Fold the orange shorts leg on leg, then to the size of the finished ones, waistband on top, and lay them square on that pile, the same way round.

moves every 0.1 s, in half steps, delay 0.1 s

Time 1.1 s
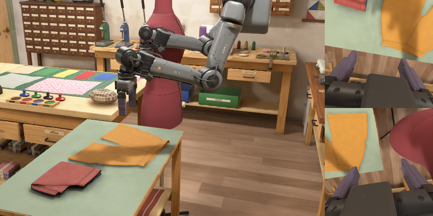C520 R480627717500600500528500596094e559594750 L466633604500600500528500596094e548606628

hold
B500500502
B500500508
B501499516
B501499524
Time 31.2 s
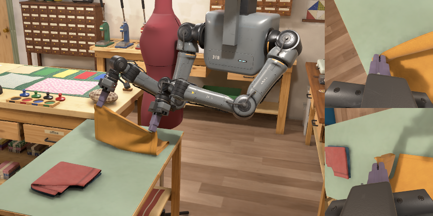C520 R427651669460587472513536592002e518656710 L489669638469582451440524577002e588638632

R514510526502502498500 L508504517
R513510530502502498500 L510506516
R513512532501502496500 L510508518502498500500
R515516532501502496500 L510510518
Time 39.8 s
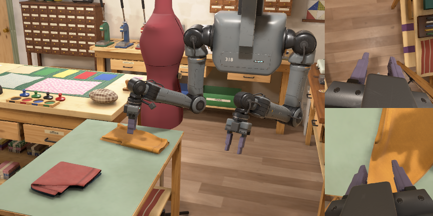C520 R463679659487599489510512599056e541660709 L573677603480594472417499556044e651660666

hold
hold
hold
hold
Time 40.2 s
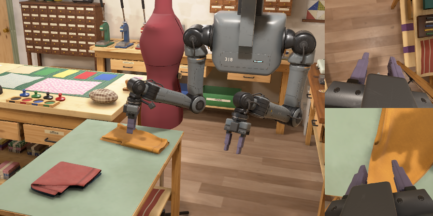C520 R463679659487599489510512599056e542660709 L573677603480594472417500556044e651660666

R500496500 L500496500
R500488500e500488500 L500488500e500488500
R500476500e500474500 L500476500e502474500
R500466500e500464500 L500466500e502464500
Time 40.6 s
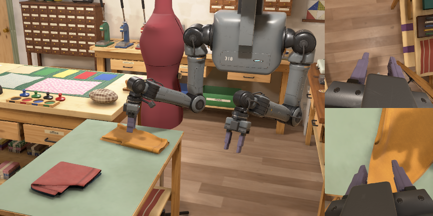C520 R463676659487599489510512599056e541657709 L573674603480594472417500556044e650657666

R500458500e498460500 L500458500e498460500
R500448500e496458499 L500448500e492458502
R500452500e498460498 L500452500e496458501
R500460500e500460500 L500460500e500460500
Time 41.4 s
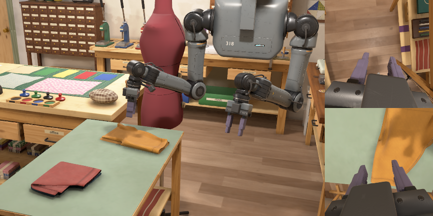C520 R463657659487599489510512599056e541639709 L573654603480594472417500556044e650639666

R500460500e500460500 L500460500e500460500
R500460500e500460500 L500460500e500460500
R500460500e500460500 L500462500e500460500
R500464500e502460500 L500462500e502460500
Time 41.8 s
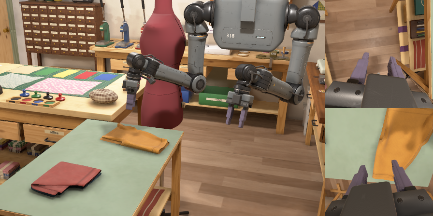C520 R463647659487599489510512599056e541630709 L573645603480594472417500556044e650630666

R500460500e500460500 L500460500e500460500
R500460500e500460500 L500460500e500460500
R500462500e500460500 L500462500e502460500
R500466500e502460502 L500466500e504460499
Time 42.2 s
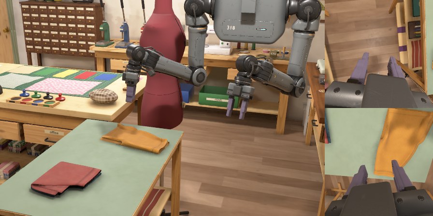C520 R463639659487599489510512599056e541621709 L573636603480594472417500556044e650621666

R500474500e505460503 L500474500e508462498
R500486500e504476501 L500486500e506476499
hold
hold
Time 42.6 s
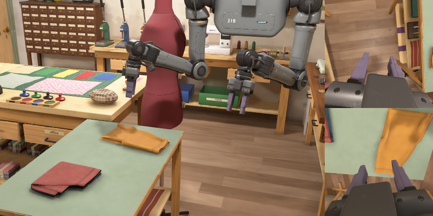C520 R464635659488599489510512599056e542616709 L573633603481594472417500556044e651615665

hold
hold
R500498500
R502500498500498500500
R504510491502490502500
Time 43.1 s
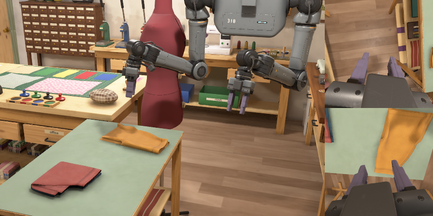C520 R464635659488599489510512599056e542616709 L573633603480594472417500556044e651616666

R512528481505476503500e498500517
R526550470509458502500e497500531
R541572462511442504500e498498539
R559592462515430503500e502496545
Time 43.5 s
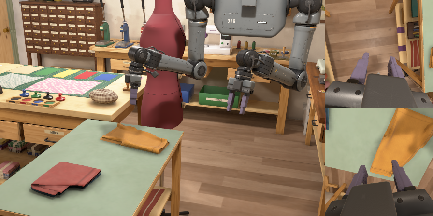C520 R469646653488599492479506598056e541616715 L573633603480594472417500556044e651616666

R574606472517424502500e501494549
R587614487517422502500e501492553
R593612504518424500500e503492551
R590600517518432498500e506492544
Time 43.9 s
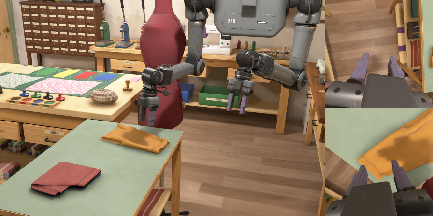C520 R487671649490599500428493569056e541614726 L573633603481594472417500556044e651616666

R575580523514444497500e506492536
R554556523508460498500e505494523
R532530514504480499500e505496513
hold
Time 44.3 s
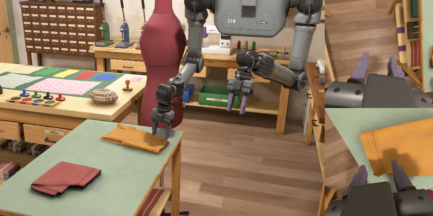C520 R500684654490599504410489543056e541613732 L573633603481594472417500556044e651616666

hold
hold
hold
R500502500500498500500
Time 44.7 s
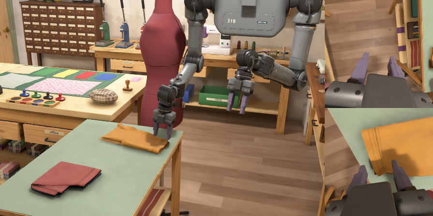C520 R500684654490599504410489543056e541613732 L573633603480594472417500556044e651616666

R500508500
R500514500
R500516500
R500520500500498498500
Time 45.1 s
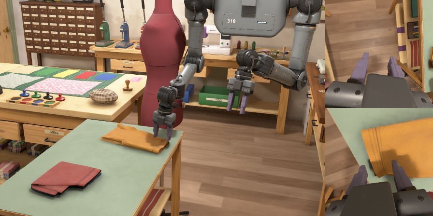C520 R500687654490599504410489542056e542613732 L573633603480594472417500556044e651616666

R498522500
R500524500
R500524500
R500522500500498500500
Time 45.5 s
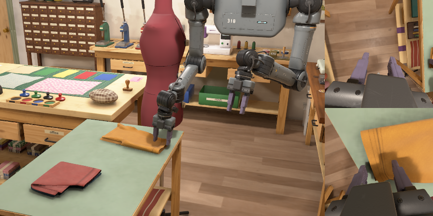C520 R500693654491600504409490541056e544614729 L573633603480594472417500556044e651616666

R498518498
R498512500
R500508500
R500504500
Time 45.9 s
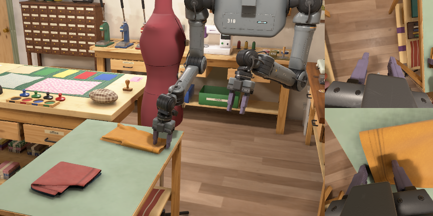C520 R500695654491600504409490540056e544614728 L573633603480594472417500556044e651616666

hold
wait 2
R500502500
R500504500
R500504500
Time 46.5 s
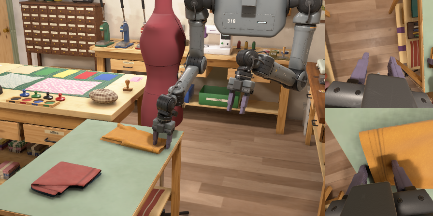C520 R500696654491600504409490540056e544614728 L573633603480594472417500556044e651616666

R500504500
R500504500
hold
R500502500
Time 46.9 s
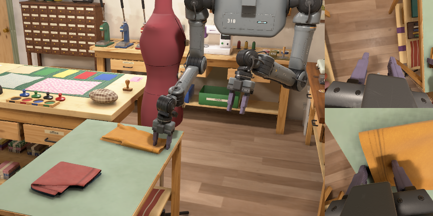C520 R500696654491600504409490540056e544614728 L573633603480594472417500556044e651616666

hold
R500504502
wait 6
R500506502
hold
hold
R500504502500500500496
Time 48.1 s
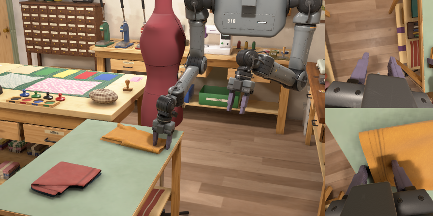C520 R500696654492600504409491540056e545614727 L573633603480594472417500556044e651616666

hold
R498504502500500502492
R497506503
R495506503502500500488
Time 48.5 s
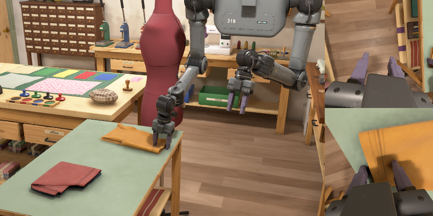C520 R500696654492600503409491540054e545614727 L573633603480594472417500556044e651616666

R491504504
R493502506500500502496
R495504505
R497504505500500500496
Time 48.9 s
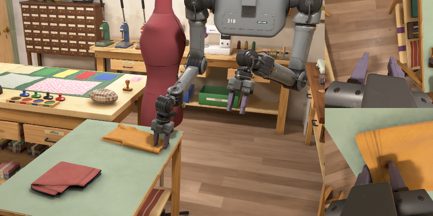C520 R499697654491600504409491540040e544614727 L573633603480594472417500556044e651616666

R495504503
R497504505500500500496
R497504505500500502500
R497504503502500502496
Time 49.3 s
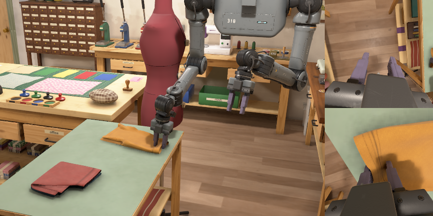C520 R498696654491600504409490540032e544614728 L573633603480594472417500556044e651616666

R495504505502500502500
R497506505500500502496
R497504505501500504500
R497504505503500503496
